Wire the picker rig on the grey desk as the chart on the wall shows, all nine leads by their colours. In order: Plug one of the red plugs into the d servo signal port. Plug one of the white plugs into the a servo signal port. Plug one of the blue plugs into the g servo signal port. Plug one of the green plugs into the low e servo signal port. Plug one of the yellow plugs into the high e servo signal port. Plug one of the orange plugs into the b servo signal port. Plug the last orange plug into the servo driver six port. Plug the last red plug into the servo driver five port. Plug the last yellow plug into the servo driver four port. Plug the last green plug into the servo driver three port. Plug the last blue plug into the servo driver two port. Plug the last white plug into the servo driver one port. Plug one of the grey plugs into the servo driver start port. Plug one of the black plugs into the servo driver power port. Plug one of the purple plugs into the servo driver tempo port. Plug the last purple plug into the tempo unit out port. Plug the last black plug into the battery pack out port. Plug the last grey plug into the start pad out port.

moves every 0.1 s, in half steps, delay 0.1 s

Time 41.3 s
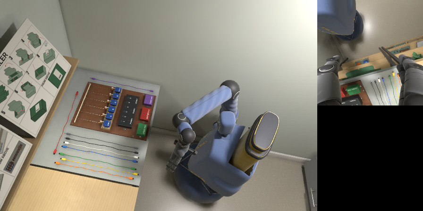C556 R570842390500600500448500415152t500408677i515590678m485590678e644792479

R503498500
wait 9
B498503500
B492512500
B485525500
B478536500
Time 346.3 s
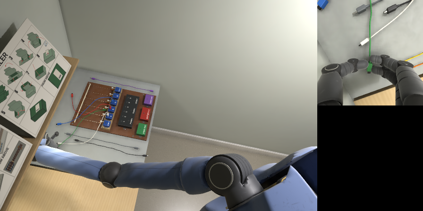C556 R383885407504599513579505439004t500484658i515507661m485514660e483796343

R504508498
R506502500i500495497
R506498500t500502498i500499498m500498499
R506498500t500498500i500507499m500503500
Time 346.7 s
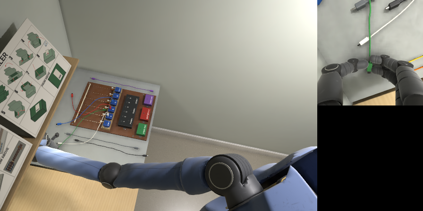C556 R383887407504599513579505439004t500484658i515507661m485514660e484796342

Rt500494500i500512499m500506500
Rt500494501i500512500
Ri500507500
hold
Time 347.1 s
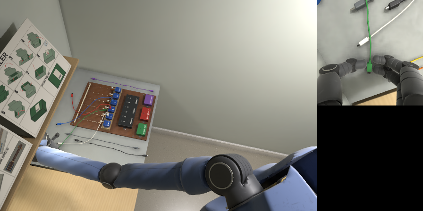C556 R383888407504599513579505439017t500479659i515519660m485519660e484796342

Ri500501500
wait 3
R503494497
hold
R503494497
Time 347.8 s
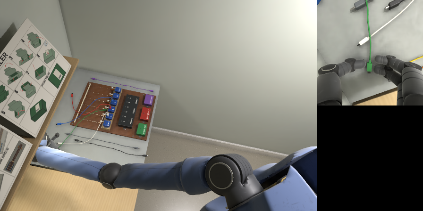C556 R383888407504599513579505439020t500478659i515520660m485520660e483796342

R503496497
hold
hold
hold
R504494501503492503500m500500501e504506504
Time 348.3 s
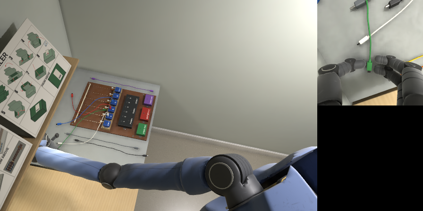C556 R383888406504599513579505439020t500478659i515520660m485520659e483796342

R503492500504482504500
R503494500504480504500
R503496500503484503500t500505500i500496500m500496500
R503496500501490501500i500495500m500495500
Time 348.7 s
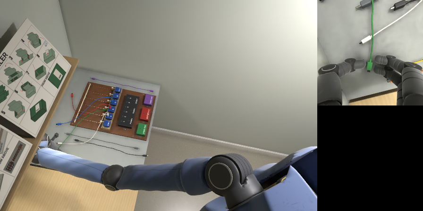C556 R382887407500599515585508449019t500478659i515520660m485520660e488801341

R503498500t500505500m500495500
Rt500504500i500495500m500495500
Rt500503500i500495500m500495500
Rt500499499i500495500m500500501
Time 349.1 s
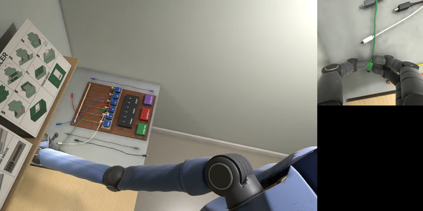C556 R382887407499599515587508451007t500484659i515514660m485514660e488801341

Rt500500499i500500499m500499500
Rt500503498i500499499m500498499
Rt500505498i500498499m500497499
R504492501t500506497i500496498m500496498
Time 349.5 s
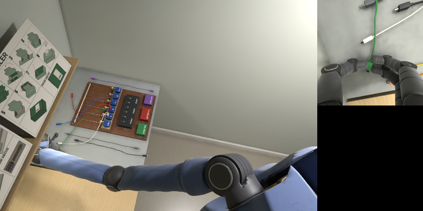C556 R382888407499599515587508451007t500483659i515513660m485513660e488802341

R504488501
R503482500
R504476498
R504472498
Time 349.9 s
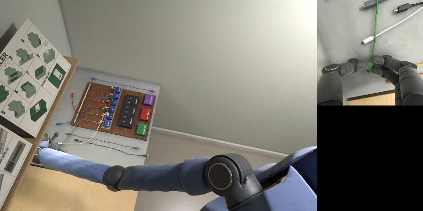C556 R382886407499599516587508451006t500485658i515513660m485513660e488802341

R504474501
R504482501
hold
hold
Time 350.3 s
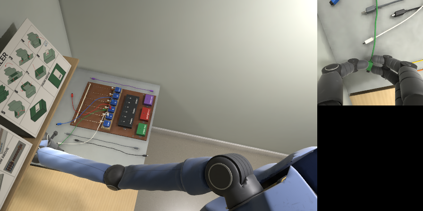C556 R382882407499599516587509451005t500485658i515513660m485513660e488801342

hold
R503494497
R503492494
R502488491e494494503
R502486491
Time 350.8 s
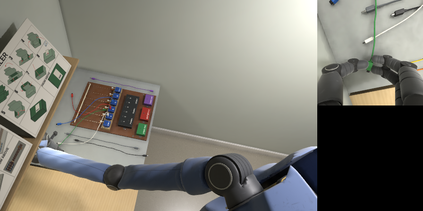C556 R382882406499599516587508451005t500485658i515513660m485513660e489802342

R503488494
R502488491
R502488489
R501488490
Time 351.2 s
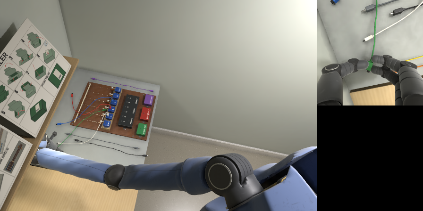C556 R382880404499599516587508451006t500485658i515513660m485513660e489802342

R502486491
R502486491
R502488491
R501488490
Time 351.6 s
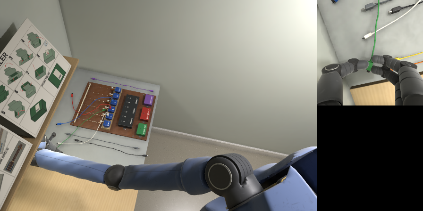C556 R381879403499599516587508451006t500485658i515513660m485513660e489802342

R502486491
R502486491
R502486491
R501486490
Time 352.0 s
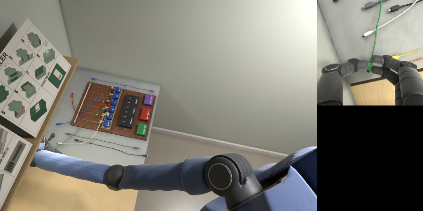C556 R381877401499599516587508451006t500485658i515513660m485513660e488802342

R502486491e496494502
R504488490e499498504
R504488490e497498503
R502486491e496496502
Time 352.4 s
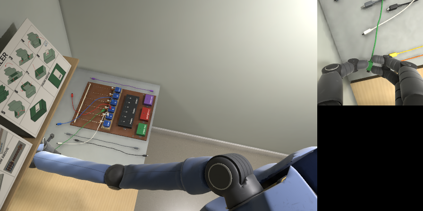C556 R381875399499599516587508451006t500485658i515513660m485513660e489802343

R502486491e496496502
R502488491e497496500
R502488491e497496500
R503486494e497496500
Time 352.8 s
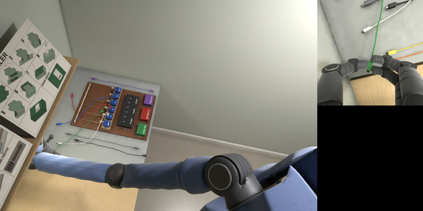C556 R380874397499599516587508451006t500485658i515513660m485513660e491803345

R502486491e497496500
R502486491e496496499
R502486491e494496497
R501486490e494498497
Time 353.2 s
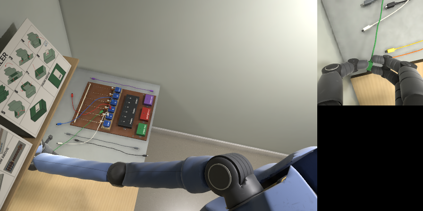C556 R380872395499599516587508451006t500485658i515513660m485513660e492804347

R501486490e497498497
R504488490e496496496
Re493496493
hold
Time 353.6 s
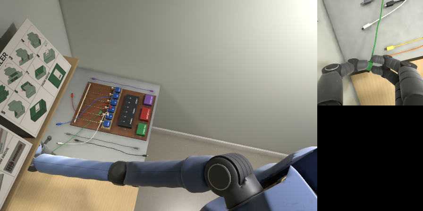C556 R380871393499599516587508451006t500485658i515513660m485513660e493804348

hold
hold
hold
R511474502500492508500e528522505
R523450505504482517500e566552517
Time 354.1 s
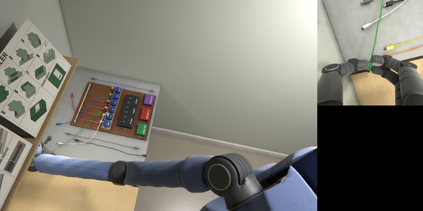C556 R379870393499599516587509452006t500485658i515513660m485513660e496806350

R537428513505472524500e586564522
R545412517505462527500
R552400523509454525500
R558394529514450521500
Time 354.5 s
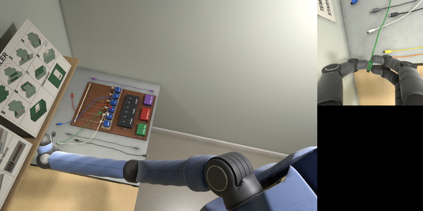C556 R386855396478596517593526474006t500485658i515513660m485513660e516820356

R561394534518448516500
R561396537519446512500
R563402541520446508500
R563406544523446508500
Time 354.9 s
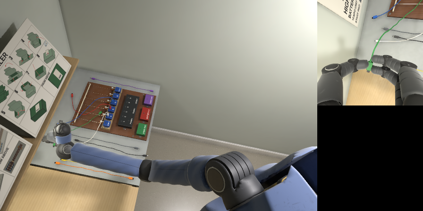C556 R398833403461591517592537514006t500485658i515513660m485513660e530826361

R561412546527448506500
R560416547527448506500
R559420549529450507500
R557424550530450509500
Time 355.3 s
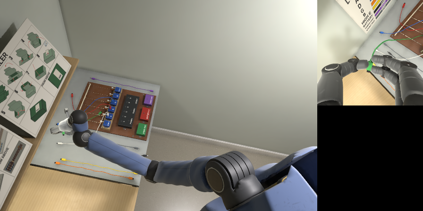C556 R411815413450585516576534555006t500485658i515513660m485513660e535830355

R557430553532452510500
R555432556532454513500
R553434557532456516500
R553438557530460517500
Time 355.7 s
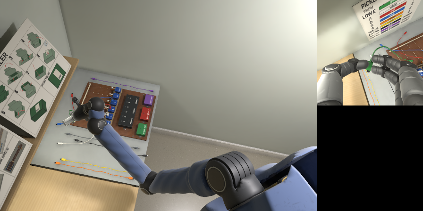C556 R422801424438577514549524584006t500485658i515513660m485513660e524829337

R552442556528466517500
R547446555526472519500
R545448555523476519500
R540452554521482519500
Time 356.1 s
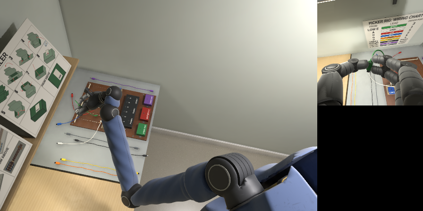C556 R432789436424565511524512596006t500485658i515513660m485513660e500814323

R537456551518488519500
R531462540513492518500
R525468532509496514500
R521474525507498510500
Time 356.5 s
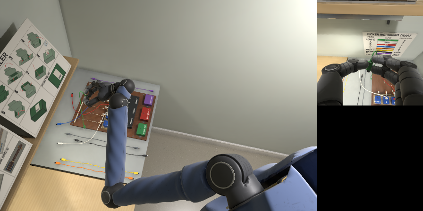C556 R438781446415552510514503599005t500485658i515513660m485513660e483798323

R516480518505500507500
R510486512503500506500
R506490505
R504494501
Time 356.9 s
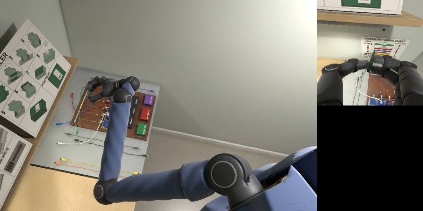C556 R441778450413547511513500599005t500485658i515513660m485513660e478793324

R504496498500502500500
hold
hold
hold
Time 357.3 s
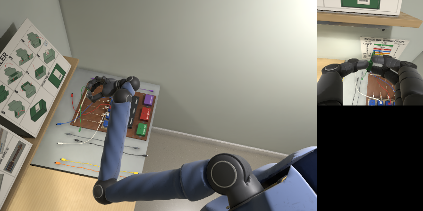C556 R441778450413547512514500599005t500485658i515512660m485513660e478793324

R503496500
hold
R501498499
hold
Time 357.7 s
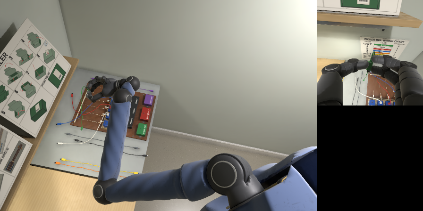C556 R441778450413547512514500599005t500485658i515512660m485513660e478793324

hold
hold
hold
hold
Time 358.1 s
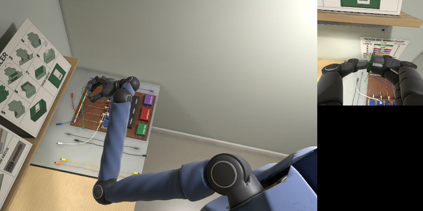C556 R440778450413547512514500599005t500485658i515512660m485513660e478793324

hold
hold
hold
hold
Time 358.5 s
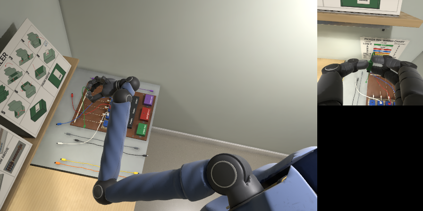C556 R440778450413547512514500599005t500485658i515512660m485513660e478793324

hold
hold
hold
hold
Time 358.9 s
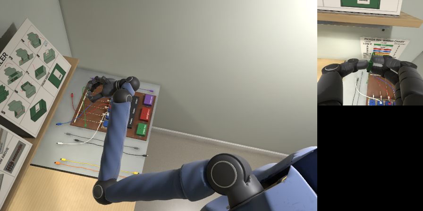C556 R440778450413547512514500599005t500485658i515512660m485513660e478793324

hold
hold
hold
hold
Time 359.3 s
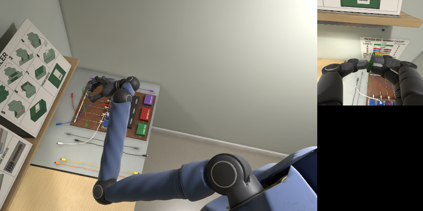C556 R440778450413547512514500599005t500485658i515512660m485513660e478793324

hold
hold
hold
hold
